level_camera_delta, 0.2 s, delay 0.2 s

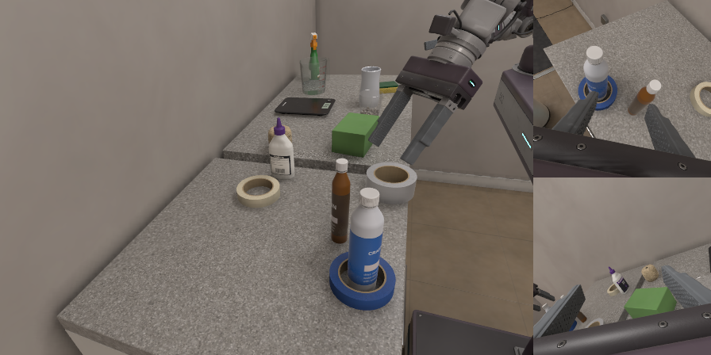R 487 217 1003, -98 7 -20, -16 34 93, 110. L 187 266 488, -57 78 -26, -40 1 92, 68. Camera 490, -5 53 84, 100 9 0

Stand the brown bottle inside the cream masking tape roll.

R499500500500500500500 L463542534501511500500
